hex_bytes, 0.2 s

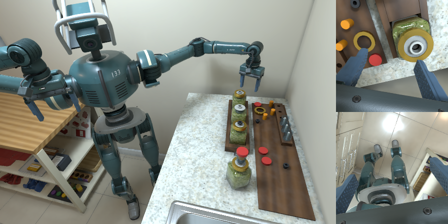R -408 365 520, 0 100 0, -96 0 -29, 110. L 376 592 921, 0 100 -1, -70 0 71, 72. Base. Camera 761, -7 61 79, 99 11 0

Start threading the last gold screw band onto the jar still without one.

8008008008008008000007A072E7F27FD80232C591800800800
